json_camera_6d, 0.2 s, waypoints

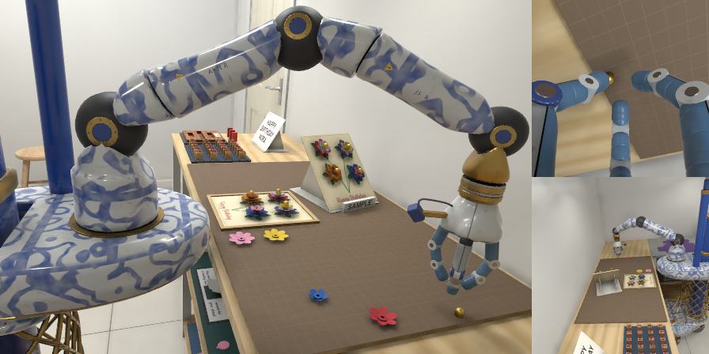R 315 172 607, -8 94 32, 54 -23 81, 25, tips 0 -20 147, 18 10 146, -18 11 146. Base. Camera 402, 7 -95 -32
{"arm": {"position": [0.315, 0.172, 0.607], "rotation": [-0.839, -0.239, 0.489, 0.539, -0.231, 0.810], "gripper": 0.025, "thumb": [0.000, -0.020, 0.147], "index": [0.018, 0.010, 0.146], "middle": [-0.018, 0.011, 0.146]}, "base": [0.000, 0.000, 0.000]}

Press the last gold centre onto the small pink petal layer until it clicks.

{"arm": {"position": [0.326, 0.176, 0.600], "rotation": [-0.834, -0.235, 0.499, 0.546, -0.225, 0.807], "gripper": 0.026, "thumb": [0.000, -0.021, 0.147], "index": [0.018, 0.010, 0.147], "middle": [-0.018, 0.011, 0.146]}, "base": [0.000, 0.000, 0.000]}
